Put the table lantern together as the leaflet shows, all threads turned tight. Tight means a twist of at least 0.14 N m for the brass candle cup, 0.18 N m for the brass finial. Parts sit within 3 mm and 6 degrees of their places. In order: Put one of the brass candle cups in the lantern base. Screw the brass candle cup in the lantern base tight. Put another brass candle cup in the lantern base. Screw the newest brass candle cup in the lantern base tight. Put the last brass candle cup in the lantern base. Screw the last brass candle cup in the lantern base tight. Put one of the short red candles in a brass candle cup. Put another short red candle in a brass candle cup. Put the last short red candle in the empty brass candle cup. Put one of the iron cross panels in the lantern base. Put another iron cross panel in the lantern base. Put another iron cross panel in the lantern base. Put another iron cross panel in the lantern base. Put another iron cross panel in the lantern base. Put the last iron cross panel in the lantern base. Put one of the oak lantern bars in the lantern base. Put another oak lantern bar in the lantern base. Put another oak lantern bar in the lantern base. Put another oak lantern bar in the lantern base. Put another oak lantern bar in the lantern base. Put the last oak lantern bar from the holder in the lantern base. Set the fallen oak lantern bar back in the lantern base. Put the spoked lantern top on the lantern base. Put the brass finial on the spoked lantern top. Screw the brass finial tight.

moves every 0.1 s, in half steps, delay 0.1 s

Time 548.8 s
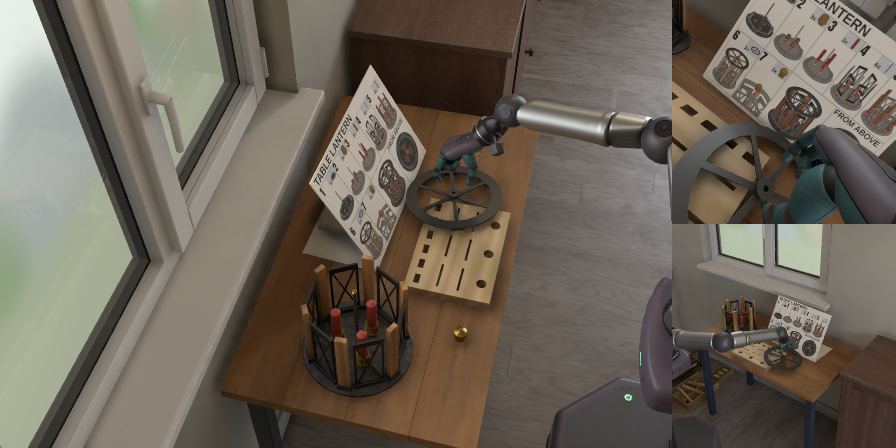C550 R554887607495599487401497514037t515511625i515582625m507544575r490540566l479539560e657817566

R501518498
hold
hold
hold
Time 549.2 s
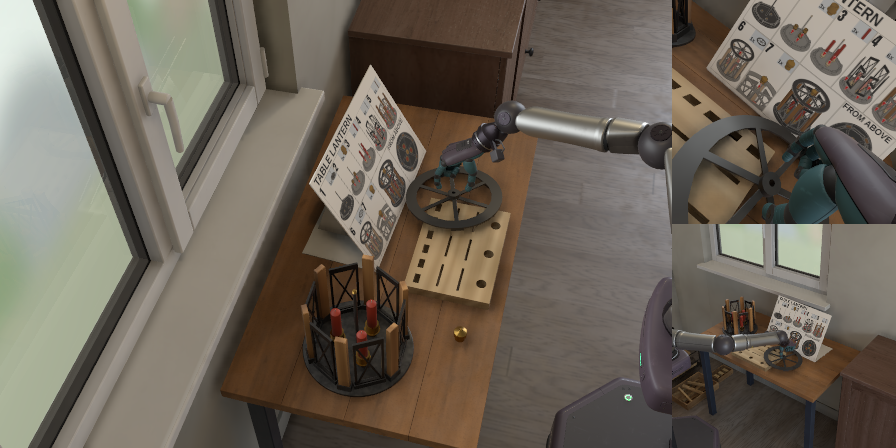C550 R554891608495599487401496513037t515511625i515582625m507544575r490540566l479539560e656821566

R501502496500498500500
R501510496500496500500
R501520496
R502526494
R502528494
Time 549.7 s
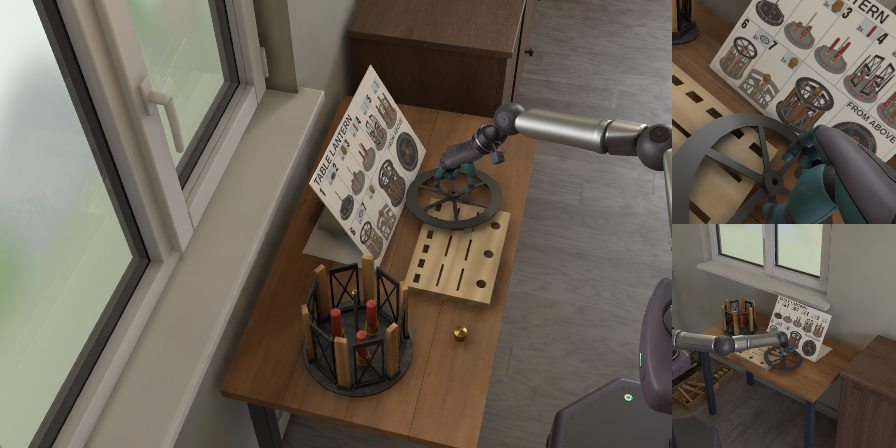C550 R554894607495599487401497511037t515511625i515582625m507544575r490540566l479539560e656822567

R502526494
R502520494
R502516494
R501510496
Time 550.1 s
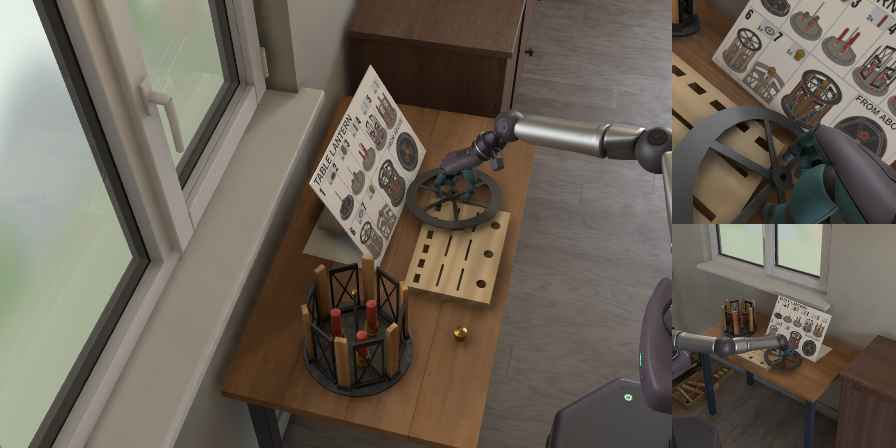C550 R554898607495599487401497511037t515511625i515582625m507544575r490540566l479539560e656825567

R501506496
R501502498
hold
hold
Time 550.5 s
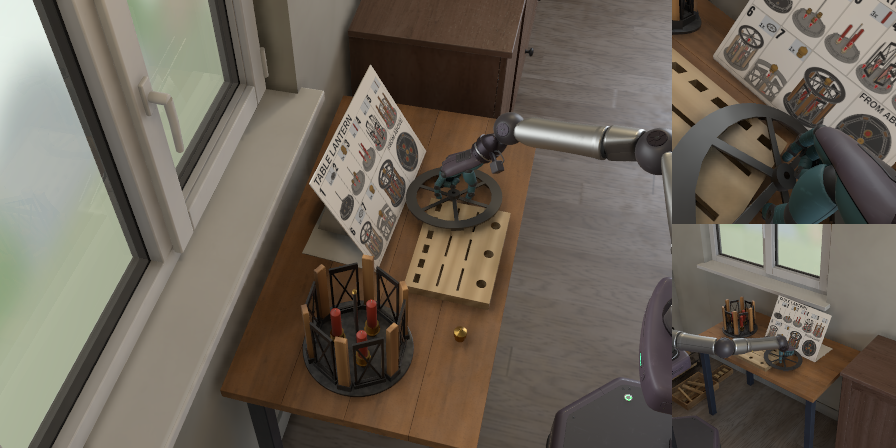C550 R554900606495599487401497511037t515511625i515582625m507544575r490540566l479539560e656826567

hold
Rt500506500i500495500
hold
Rt500505500i500495500
Rt500504500i500495500
Rt500504500i500495500
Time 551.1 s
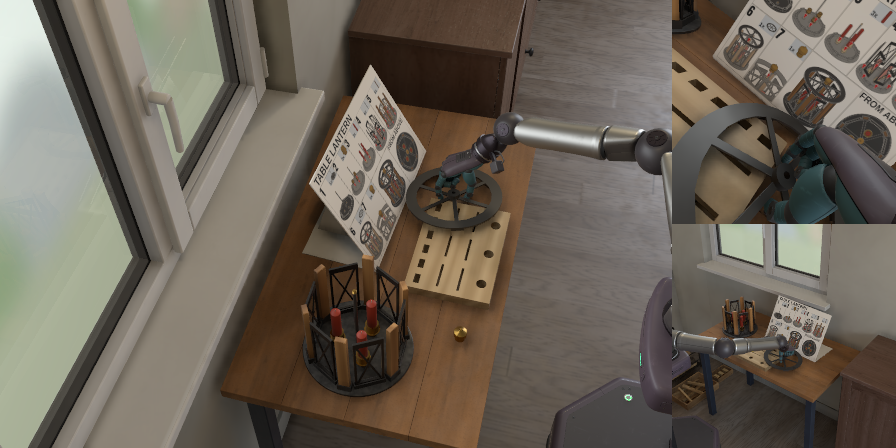C550 R554900606495599487401497511029t515516625i515577625m507544575r490540566l479539560e656826567

Rt500504500i500495500
Rt500505500i500495500
Rt500505500i500495500
Rt500505500i500495500
